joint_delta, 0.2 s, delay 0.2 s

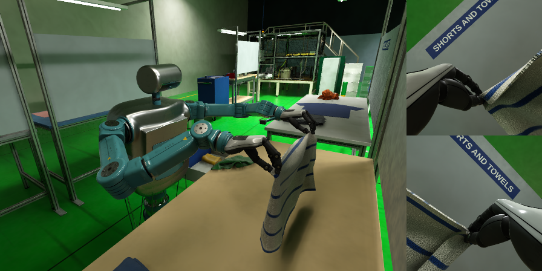R joints 87 34 -59 95 18 -59 55, 720 -161 1147, 69 6 -72, 71 7 70, 0, tips 16 39 125, 21 52 126, 6 53 127. L joints 93 49 -70 95 24 -45 60, 722 245 1130, 70 -7 -71, -71 6 -70, 0, tips 17 -44 124, 23 -58 125, 4 -48 125. Torso joints 251. Base. Camera 886 -685 1435, -57 75 -34, 80 60 -3

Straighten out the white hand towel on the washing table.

R511466489426462565513500t504542476i497471485m498484491 L503480497430479569496500t503464479i496524488m502514492 B500500500
